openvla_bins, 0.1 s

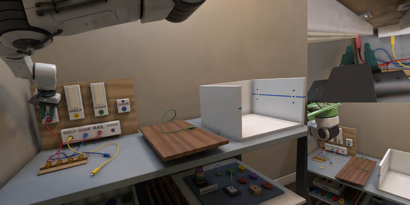R -513 66 716, -30 84 45, 93 16 33, 26. Base. Camera 305, -10 -98 -14

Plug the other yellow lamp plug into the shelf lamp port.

136 125 119 127 112 124 70 128 128 128
